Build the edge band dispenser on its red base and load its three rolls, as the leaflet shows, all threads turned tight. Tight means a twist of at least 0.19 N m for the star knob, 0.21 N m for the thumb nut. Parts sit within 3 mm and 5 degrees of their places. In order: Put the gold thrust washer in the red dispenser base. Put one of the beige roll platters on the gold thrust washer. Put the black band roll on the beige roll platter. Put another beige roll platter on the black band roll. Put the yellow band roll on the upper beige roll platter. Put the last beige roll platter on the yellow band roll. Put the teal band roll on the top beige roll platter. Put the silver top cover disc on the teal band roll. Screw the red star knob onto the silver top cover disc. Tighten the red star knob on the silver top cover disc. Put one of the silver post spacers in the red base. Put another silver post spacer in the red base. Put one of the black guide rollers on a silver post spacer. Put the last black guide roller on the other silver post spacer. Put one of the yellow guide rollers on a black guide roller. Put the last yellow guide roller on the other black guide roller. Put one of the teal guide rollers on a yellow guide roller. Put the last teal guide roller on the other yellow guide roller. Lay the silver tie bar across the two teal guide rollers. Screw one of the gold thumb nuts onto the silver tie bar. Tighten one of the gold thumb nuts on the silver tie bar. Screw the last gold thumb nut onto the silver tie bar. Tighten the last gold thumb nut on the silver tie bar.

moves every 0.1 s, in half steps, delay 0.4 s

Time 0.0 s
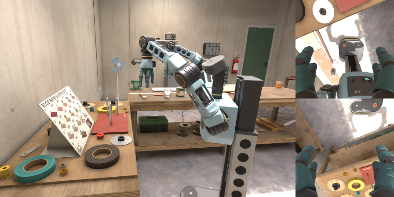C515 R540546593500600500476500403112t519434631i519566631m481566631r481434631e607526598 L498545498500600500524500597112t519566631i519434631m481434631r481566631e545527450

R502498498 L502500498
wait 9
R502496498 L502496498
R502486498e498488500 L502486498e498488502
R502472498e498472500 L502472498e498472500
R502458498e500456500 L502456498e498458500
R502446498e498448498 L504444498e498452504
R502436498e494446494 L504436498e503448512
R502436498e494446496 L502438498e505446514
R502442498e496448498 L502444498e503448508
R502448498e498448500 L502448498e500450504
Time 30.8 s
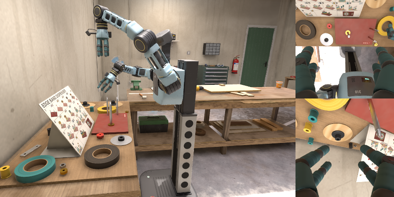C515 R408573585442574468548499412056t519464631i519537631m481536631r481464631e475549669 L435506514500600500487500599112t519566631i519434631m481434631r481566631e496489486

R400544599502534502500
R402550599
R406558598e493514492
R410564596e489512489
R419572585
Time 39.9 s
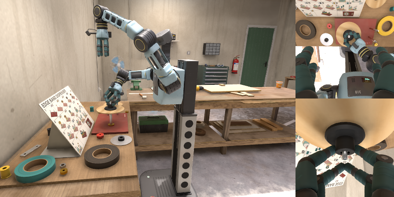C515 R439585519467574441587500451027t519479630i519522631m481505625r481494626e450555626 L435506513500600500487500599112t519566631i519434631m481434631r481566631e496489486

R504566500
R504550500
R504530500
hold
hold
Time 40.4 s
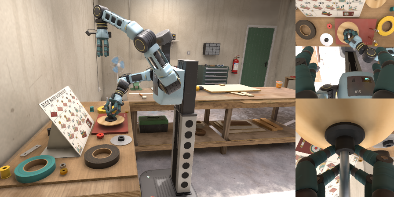C515 R439603519467574441587500452027t519479630i519522631m481505625r481494626e452564627 L435506514500600500487500599112t519566631i519434631m481434631r481566631e496489486

hold
Rt500516495i500474490m500490495r500510495 L499520492t500494500i500506500m500506500r500494500
Rt500506498i500491497m500497498r500504498 L497544484t500488500i500512500m500512500r500488500
Rt500499500i500501500m500501500r500499500 L492580470500498500500t500488500i500512500m500512500r500488500
Rt500497500i500503500m500503500r500497500 L489606459502492500500t500489500i500511500m500511500r500489500
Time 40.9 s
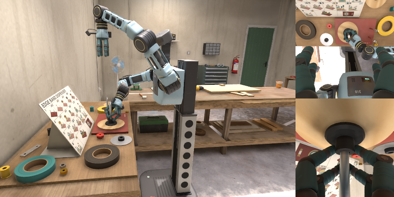C515 R439607519467574441587500452027t519479630i519522631m481505625r481494626e452566627 L435506513500600500487500599112t519566631i519434631m481434631r481566631e496489486

Rt500496500i500505500m500504500r500495500 L489624451504482502500t500489500i500511500m500511500r500489500
R502496502t500488500i500513500m500519503r500481503 L489630449504472502500t500489500i500511500m500511500r500489500e505536416
R507482512t500488500i500509500m500521504r500479504 L493632448504464502500t500489500i500511500m500511500r500489500e498548412
R514460523t500494500i500505500m500519504r500481504 L495634448506458502500t500489500i500511500m500511500r500489500e494562410
R523432541t500500501m500512502 L499634446506454504500t500490500i500511500m500511500r500489500e500568412
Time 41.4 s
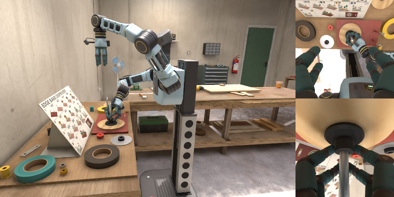C515 R439606519467574441588500452034t519475631i519525631m481508626r481491626e452566627 L432524507500600501482499598084t519549631i519449631m481449631r481551631e498491474

R528408556t500502500r500494501 L502632444506450506500t500495500i500504500m500504500r500496500e507572417
R532390568 L508628439506448506500t500497500i500505500m500505500r500495500e515576421
R529382576m500502501r500498501 L514626435506446506500t500495499i500507499m500507499r500493499e521578426
R519382583 L520624431506444506500t500486497i500521496m500521496r500479496e531584428
R505390584r500499500 L527620426504444506500t500501500i500501500m500501500r500499500e542592429
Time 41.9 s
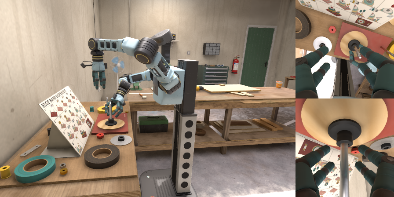C515 R442596525467574441587500451051t519466631i519533631m481531630r481469631e452561633 L430555495498600505452495587054t519534631i519464631m481464631r481536631e498504454

R487410577 L537612419504444506500t500505501e556594432
R468432568502502500500 L544602411505444508500e572592439
R442462558502512500500 L554592402503444508500e587590448
R419486549500522500500 L559580396503446508500e598588460
R394512541500534500500 L567566391500448506500
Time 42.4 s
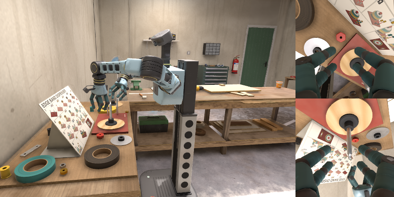C515 R445572542467574441587500451050t519467631i519533631m481533631r481467631e457549649 L434582478491599507420488559042t519530631i519472631m481472631r481528631e507524437

R380530536500542500500 L573556387500450506500
R370542530500548500500e489512483 L579546385500454504500
R367550527500550500500e482514471 L579536387498460504500
R369554523500546502500e480516467 L570526401498468504500
R369560519500542502500e477520461 L559518420498476502500
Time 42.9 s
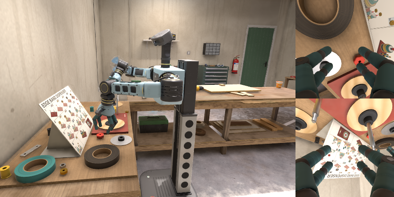C515 R426570553458574448578500437050t519467631i519533631m481533631r481467631e461548654 L447600455482598504404482521049t519533631i519468631m481468631r481532631e530543428

R369564517500528502500 L539516447
R371566512 L520516471
R372566510500506502500 L507512490
R380564510
R400554508 L502500502
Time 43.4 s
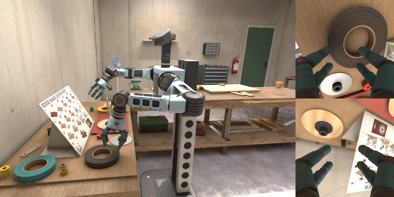C515 R396582557444575464554499416050t519467631i519533631m481533631r481467631e457552647 L461606434478598500402478498049t519533631i519468631m481468631r481532631e549555431

R426540507
R458522503
hold
hold
R502500502
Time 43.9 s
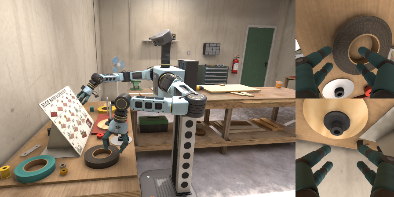C515 R371595559444575465552500415050t519467631i519533631m481533631r481467631e453557636 L462608433479598500402479498049t519533631i519468631m481468631r481532631e550556431

hold
hold
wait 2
L502496504
hold
hold
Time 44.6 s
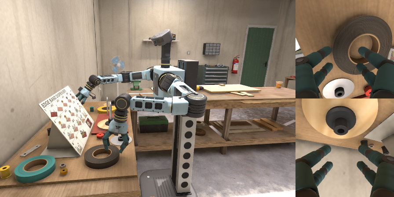C515 R369596559443574465552500414050t519467631i519533631m481533631r481467631e452558635 L462608433479598500402479498049t519533631i519468631m481468631r481532631e550556431

hold
L502522502
L502544502
L502554502
L502546502
L502528502
L502512502
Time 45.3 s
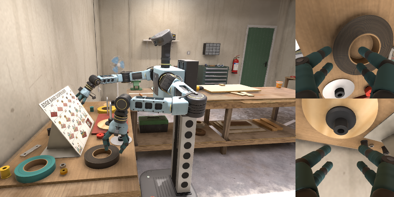C515 R369596559443574465552500414050t519467631i519533631m481533631r481467631e452558635 L462611433479598499402479498049t519533631i519468631m481468631r481532631e550556431

hold
hold
L498498502t500494500i500506500m500506500r500494500
L496498502t500496499i500506499m500506499r500494499
Lt500484496i500525493m500525493r500475493
